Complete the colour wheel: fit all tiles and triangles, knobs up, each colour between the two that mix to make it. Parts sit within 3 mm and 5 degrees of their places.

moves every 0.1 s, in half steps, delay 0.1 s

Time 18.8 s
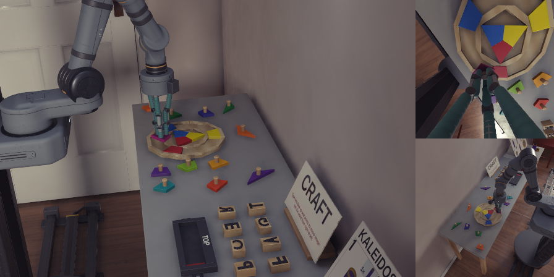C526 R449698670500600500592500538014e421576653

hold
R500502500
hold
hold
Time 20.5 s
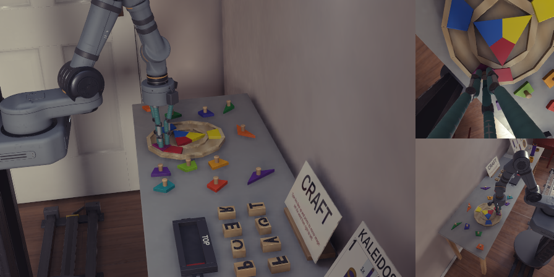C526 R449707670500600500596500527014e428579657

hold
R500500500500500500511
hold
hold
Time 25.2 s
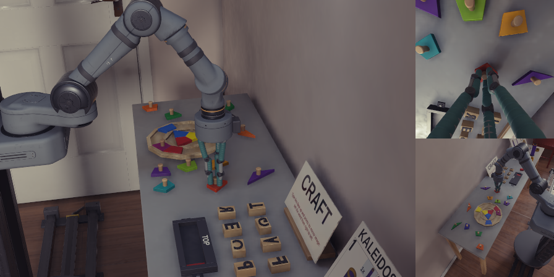C526 R489709611501600501539499592014e449592614

hold
hold
hold
R500480500500504500500
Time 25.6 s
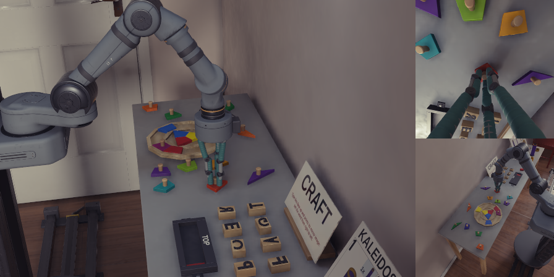C526 R489709611501600501539499592014e449592614

R499458502500512500500
R496448513500522500500
R489452530499530502500
R479462559499536502500
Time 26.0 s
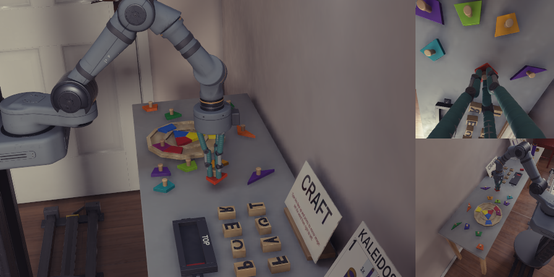C526 R489702613501600501547499588014e445588615

R471472586499540502500
R463484605500540500500
R461494610500540500500
R461500610500540500500
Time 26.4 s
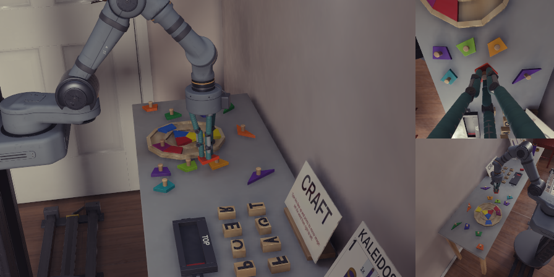C526 R483695630501600501570499571014e438582626

R462504608502540501500
R464506598502536501500
R469508585502530501500
R478504558502522501500
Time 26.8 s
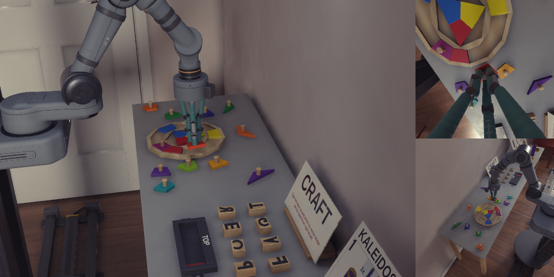C526 R473696655501600500589499546014e433580644

R488502537502514501500
R495504515
R498508504
R500508500
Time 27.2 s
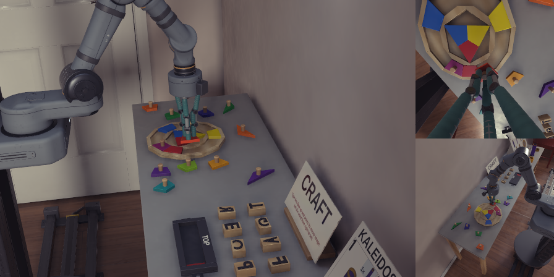C526 R471697662501600501592499538014e432580647

R501506498
R500504500
R500502500
hold
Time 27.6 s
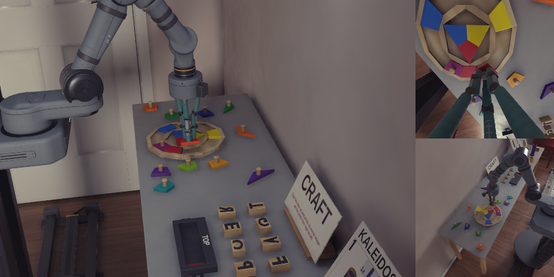C526 R471698662501600501592499539014e433580648

hold
R501512498500502500500
R499522497
R499526497500502500500
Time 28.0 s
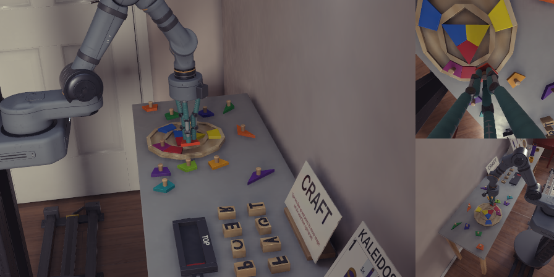C526 R471701661500600501593499538014e435582648

R501522498
R500518500
R500516500
R500514500
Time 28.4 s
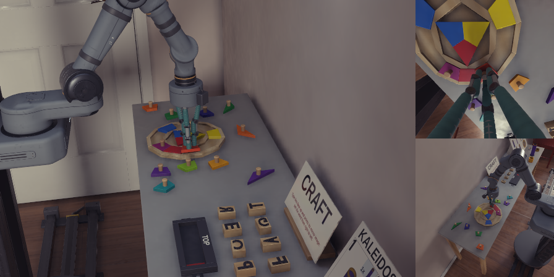C526 R471705661500600501593499537014e437583649

R500512500
R500508500
hold
hold
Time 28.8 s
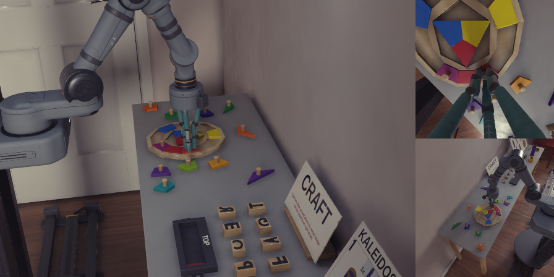C526 R471707661500600501593499537014e439584649

R500502500500500500511
hold
hold
hold
hold
